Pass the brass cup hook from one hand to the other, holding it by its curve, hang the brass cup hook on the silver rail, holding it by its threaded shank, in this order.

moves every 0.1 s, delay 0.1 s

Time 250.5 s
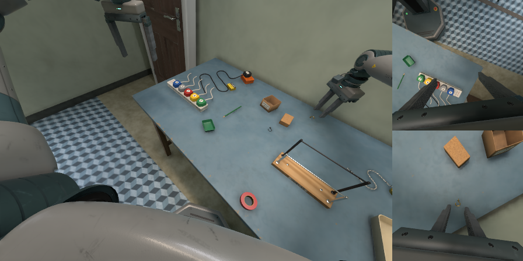C554 R659629370500600500500500600042e638549288 L440569396500600500404500526128e384514333

R497519499
R498519499e492511508
R499516499e493508507
R500512498
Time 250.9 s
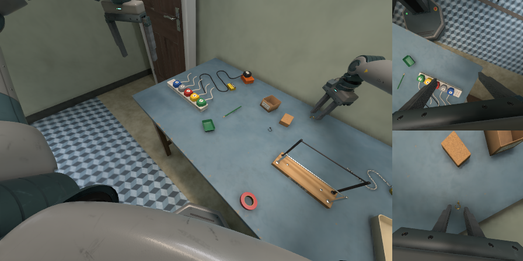C554 R658634370500600499501501600039e637552289 L440569396500600500404500526128e384514332

R500508498
hold
hold
R500500499
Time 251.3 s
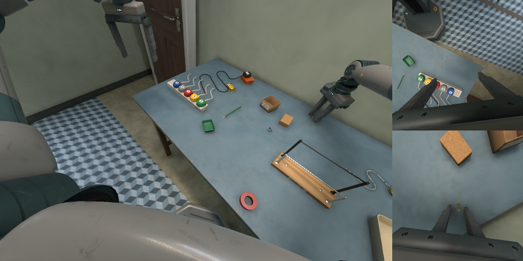C554 R658638370500600499501501600039e637553290 L440570396500600500404500526128e384514333

R500500499501500500494
hold
R500500499500500500494
hold
R500500498500500500494
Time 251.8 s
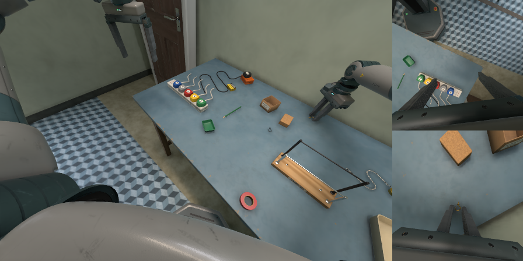C554 R658638371500600500501500600027e637553289 L440570396500600500404500526128e384515333

hold
R500500498500500500494
hold
R500500498500500500494
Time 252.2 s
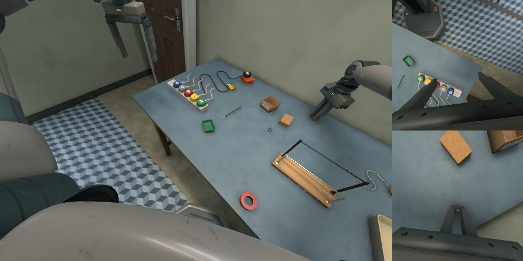C554 R658638371500600500501500600018e637553289 L440570396500600500404500526128e384514333

hold
hold
hold
R499494499501498501500 L506499495502504500460
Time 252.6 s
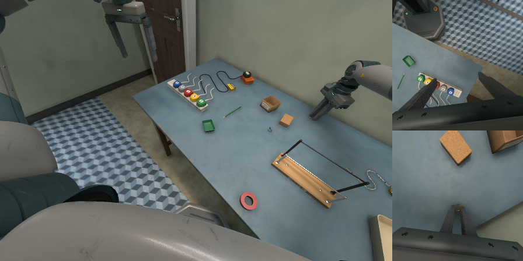C554 R658638371500600500501500600018e637553289 L440570396500600500404500526128e384514333

R498487499503496503500 L512498492503508500460
R495477499506493505500 L521498486505514500460
R493470499508490507500 L528497482507518499460
R489466498509489509500 L533497479509522499460
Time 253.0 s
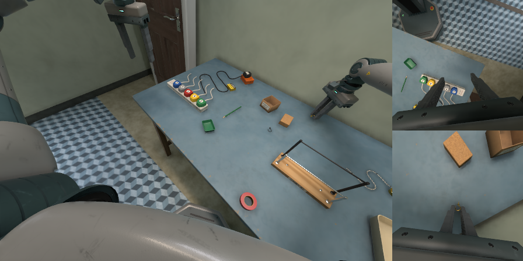C554 R658634371497600504496496600018e639552287 L444570394500600503406499535065e384514332

R487464497509488510500 L535497479509523499472
R484465496509488510500 L536497479509524499500
R481467495509488510500 L536498479509523499500e504496500
R477468495510488510500 L537498478509524499500
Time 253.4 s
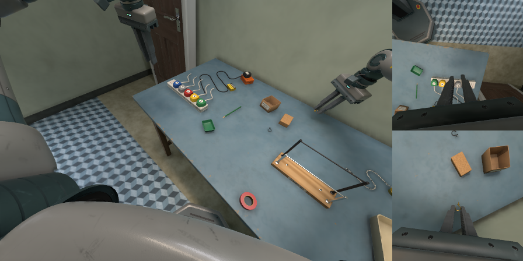C554 R654623370486598513484485598018e645548279 L455569387503599513418495557022e383514332

R475469493510488510500 L536497478509524499500
R473470492510488509500 L536496478509524499500
R472472492510488509500 L537497478509524499500
R470474491509488510500e509497482 L537498478508524499500
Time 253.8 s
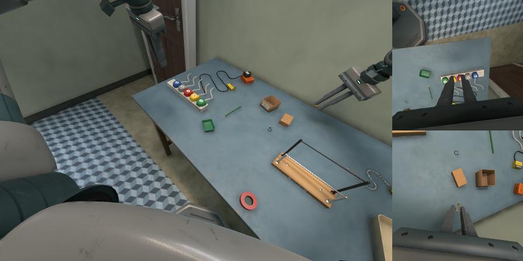C554 R646613369474594521473473592018e650546271 L467568381508597522436488576022e384512332

R469476491509488510500e509499483 L537498478508523499500e509497505
R468477490509488510500 L537498478508523498500e509496505
R467477490510487510500 L537497478509523498500
R466480488510487510500 L537498477509524499500
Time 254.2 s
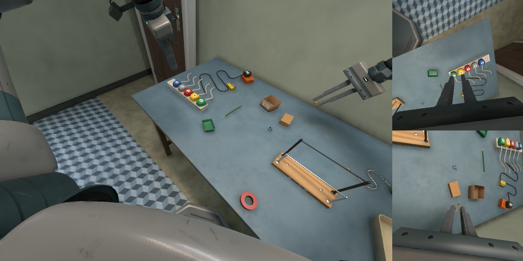C554 R636606366462589526465460585018e654545264 L479567374516595528457481588022e386511333

R466481489510487510500 L537499477509524499500
R466482488509488510500 L537498478509524499500
R465482488509488510500 L537498478509524499500
R464482488510488509500 L538498478509524499500e517499509
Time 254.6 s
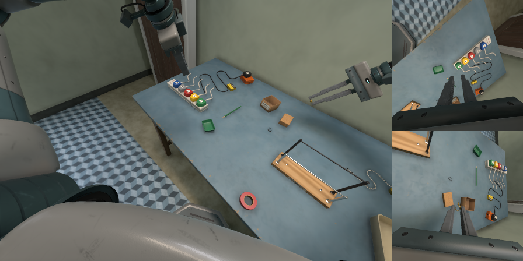C554 R625600363449581529459448574018e656547259 L491567367524592532481472594022e390511335

R464483487510488509500 L537498477509524499500e516498508
R464484487510488509500 L538499477509524499500e517497508
R464485487510488510500 L537499477509524498500
R463486487509488510500 L537499477509524499500
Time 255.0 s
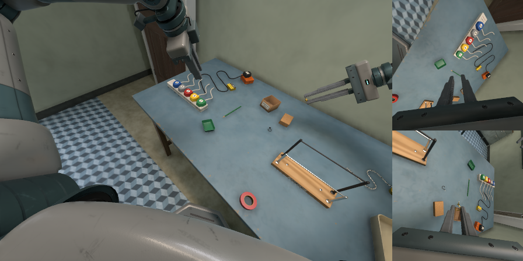C554 R614595359438572530455436562018e658550254 L503567360533588534506462592022e395509338

R463486487509487510500 L537499477509523499500
R463487486509487510500 L538500477509523499500
R464486486510488510500 L538501477509524499500
R464487486510488510500e500510499 L538500477509524498500
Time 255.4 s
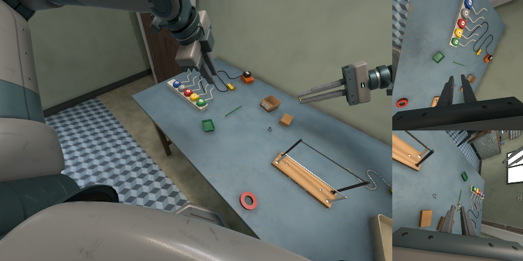C554 R603591356427562527455425549018e659553252 L516567353543584532529453584022e402509341

R464487486510488509500 L538500476509524498500
R464488486510488509500 L537501477509524499500e524503510
R463489486510488509500 L537502477509524499500e526503510
R463490485509488510500 L537502478509524499500e526504510
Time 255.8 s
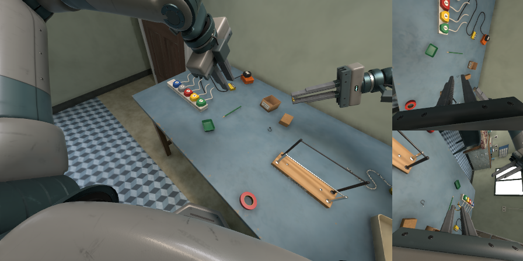C554 R592588352418552524457416534018e659556251 L528567346551581528549445568022e409510344

R463490485509487510500 L537503478509523499500e527506511
R464490484509487510500 L538504478509523499500e528508511
R464490484510488509500 L538504478509524498500e529509510
R464490484510488509500 L537506478509524499500
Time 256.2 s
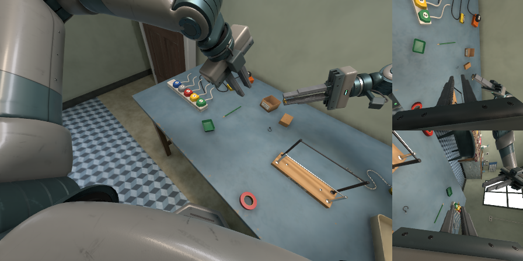C554 R580585347410541517463409520018e658561252 L540569339558578522564439548022e418511347

R464491484510488509500 L537507479509524499500
R465491486509488509500e491526513 L535509482508523499500
R468493486508489509500e489531514 L532511486508521498500
R473493488507491507500e489530513 L526512490506517498500
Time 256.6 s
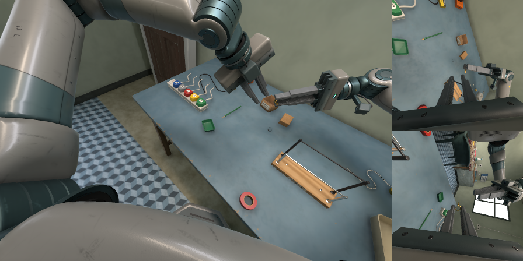C554 R569582343405530508470405505018e657566255 L552571333563576513573436523022e428513350

R479495491506493506500e491524509 L518510493505513499500
R487496494e494515506 L510507496503508499500
hold
hold
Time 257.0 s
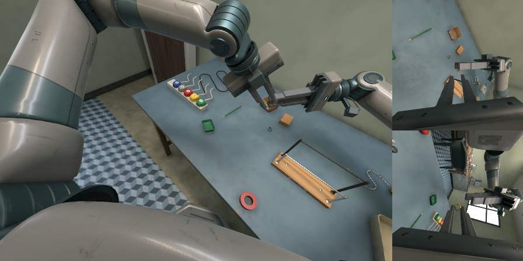C554 R563581340403524503476403497018e654574257 L558575331566575508574434510022e433517351

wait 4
R498499499 L498499499
R497498499 L497498499
hold
hold
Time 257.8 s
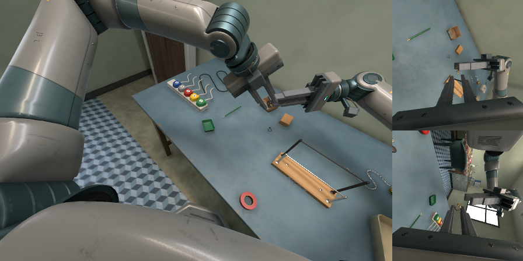C554 R563581340403524503476403497018e654574257 L559575331566575508574433509022e433518352

hold
hold
L503503499500500501500
L508508500501499502500
L513513500501499503500
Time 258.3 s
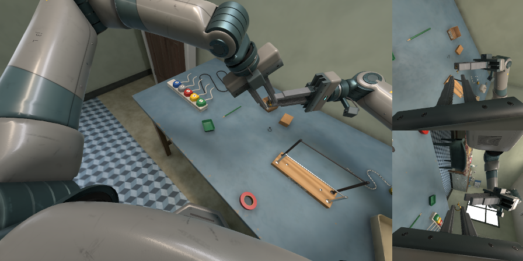C554 R562581340403524503476403497018e654574257 L558575331566575508574434509022e433518352

L515516501
L513514501
R498499499 L509511501
hold
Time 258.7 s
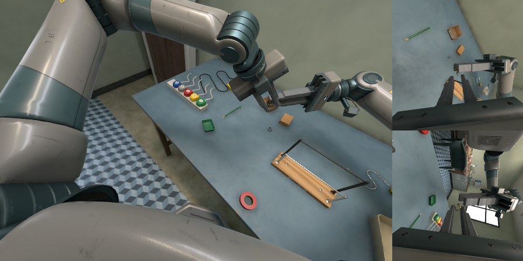C554 R562581340403524503476403497018e654574257 L563580332564577509576436509022e440519352

L502502499
L500500499
hold
hold
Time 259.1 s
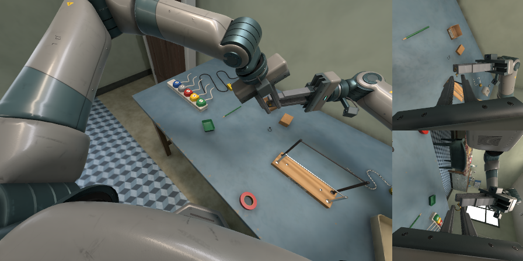C554 R562581340403524503476403497018e654574257 L565581332564576509576436509022e442520353

L499500499500500500495
hold
L499499499500500500495
hold
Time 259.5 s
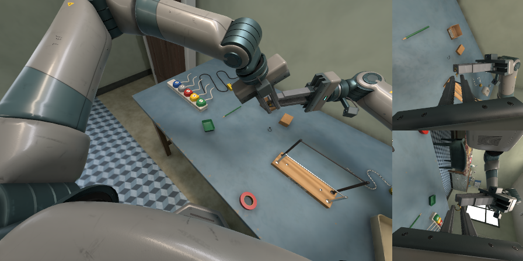C554 R562581340403524503476403497018e654574257 L565582332564577509576436509011e442520353

L498499500500500500497
hold
L498499499500500500497
L499499499
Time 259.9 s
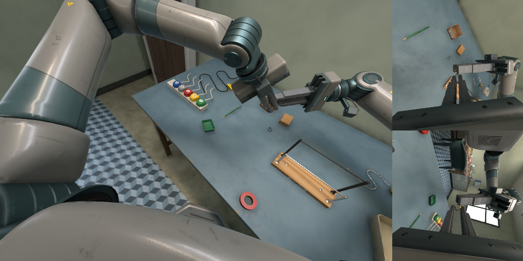C554 R562581340403524503476403497018e654574257 L565582332564577509576436509002e442520353

hold
hold
L499499499500500500497
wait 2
R499499499500500500518 L499499499500500500505
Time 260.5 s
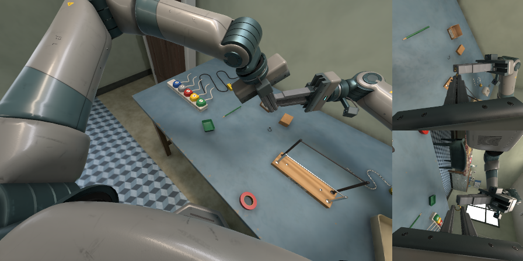C554 R562581340403524503476403497018e654574257 L565582332564577509576436509001e442520353

hold
hold
hold
R502498499 L497499499
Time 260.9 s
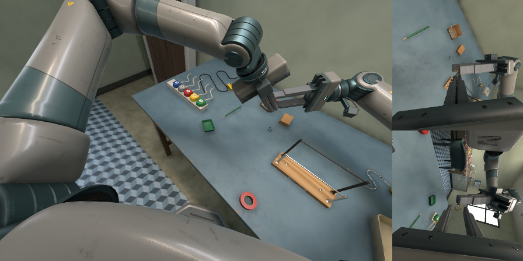C554 R562581340403524503476403497036e654574257 L565582332563577509576436509002e442520353

R510496499e498506501 L496500499
R521492499e498510498 L494502496502501499500
R532488499e498511498 L494504490505504499500
R539484499500500500534e500506496 L499508480509508499500
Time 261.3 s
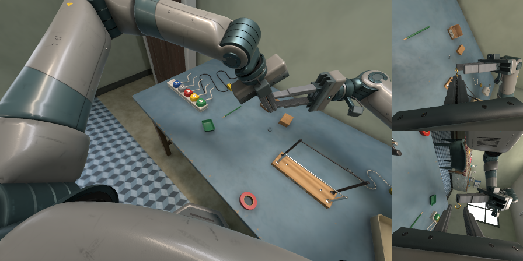C554 R567580340403524503476403497036e654576257 L564582331564576509576436508002e441521353

R543480498e502497497 L507511469513512499500
R543477498e503491499 L515513461516514499500
R543474498e504485500 L521514458518516498500
R540473498e503485502 L524515457519517498500
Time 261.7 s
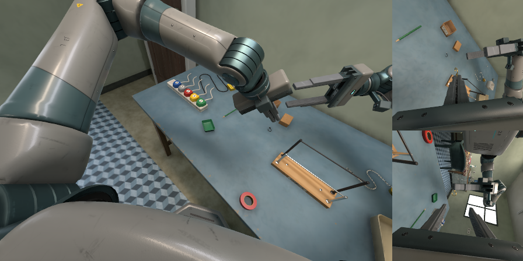C554 R580574339403524503476403497070e654576255 L566586322566574512575435490002e446521353

R536472499 L525516457519517498500
R530474499 L525516458519517498500
R523477499 L526517458518517498500
R515484498 L527517459518517497500
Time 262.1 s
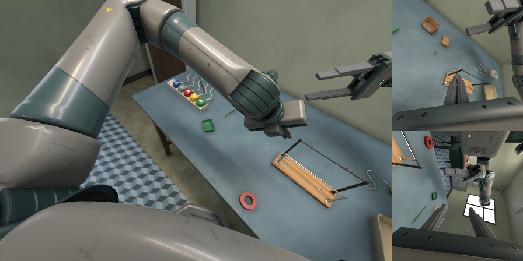C554 R592565339403524503476403497070e655571255 L574591309570570514569439462002e462523351

R507490499 L527519460518517498500
R502495499 L527521461519517497500
L527523463519517498500
L526526464519517498500
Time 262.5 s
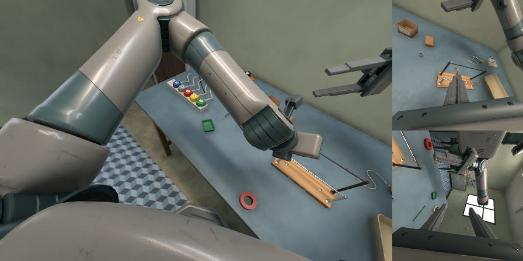C554 R595563339403524503476403497070e655569255 L583598297574566514559447439002e478526348

L526529467519517498500
L524532470518516498500
L521534475517516498500
L516532482515514498500
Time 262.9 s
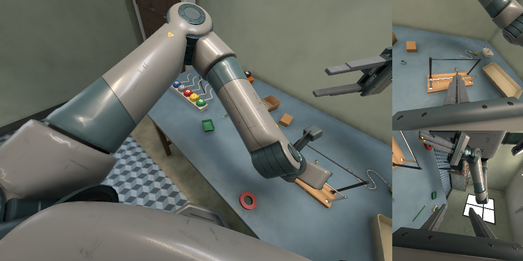C554 R595562339403524503476403497070e655569255 L592607286578561513545461419002e493531342

L511527489512511498500
L506519494509508498500
L502510497505504499500
hold
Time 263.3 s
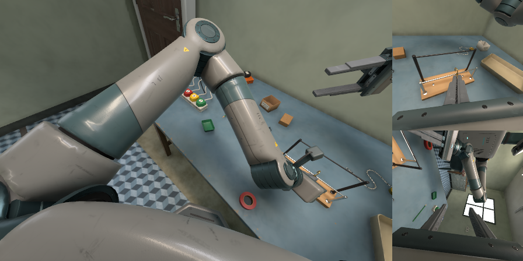C554 R595562339403524503476403497070e655569255 L596616283581558512534471410002e501537338

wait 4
L499499500
hold
hold
L501502502500501499500
L502506503
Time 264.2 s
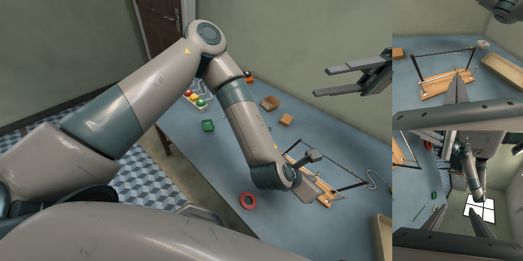C554 R595562339403524503476403497070e655569255 L596617283581558512533472410002e501538338

L503508504499502499500
L502509503
L501509502
L500510500500500500500
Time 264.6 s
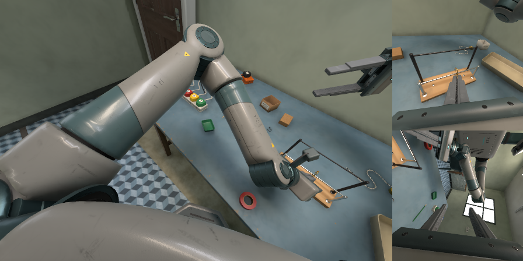C554 R595563339403524503476403497070e655569255 L597619284581557510531472409002e500540339

L499509500
L499508499
L499506499
L499504499
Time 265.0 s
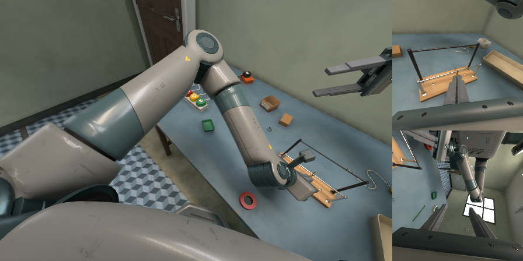C554 R595562339403524503476403497070e655569255 L597622285581557510531472409002e500543339

hold
L498500499
hold
hold
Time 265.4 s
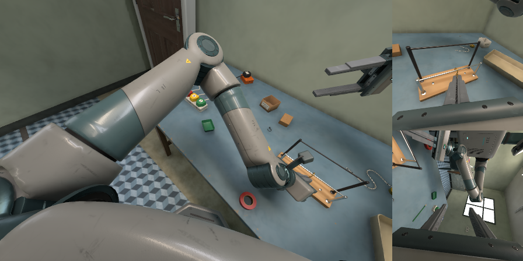C554 R595562339403524503476403497070e655569255 L597623284581557510531472409002e501544339

hold
L499499499500500500522
hold
hold
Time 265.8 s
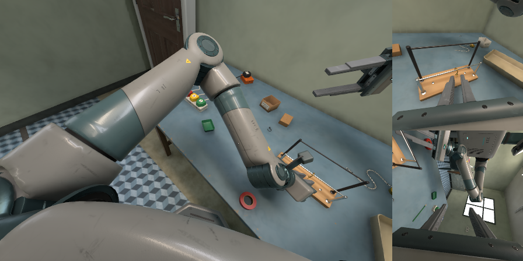C554 R595562339403524503476403497070e655569255 L597624284581557510531472409024e501545339

hold
L498498499
L493494499
L486488498
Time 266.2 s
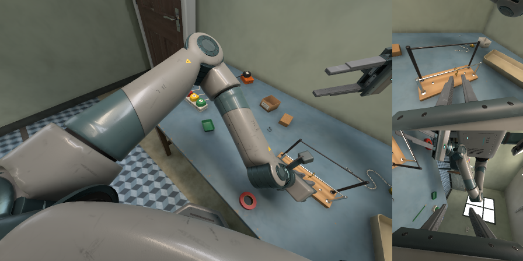C554 R595562339403524503476403497070e655569255 L597623284581557510531472409024e501544339

L479478497
L473468496500500499540
L473460496500500499540e484463505
L476455496500500500529e484457502
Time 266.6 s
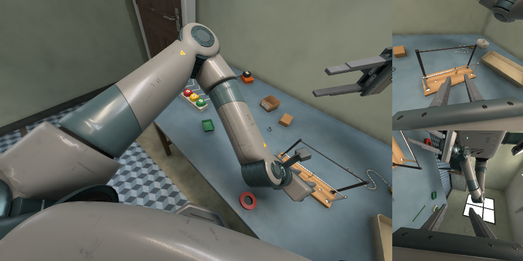C554 R595562339403524503476403497070e655569255 L591616284581557510531471409056e498540340

L481454497e485455499
L486456497e485458498
L490463498e487464497
L493471499
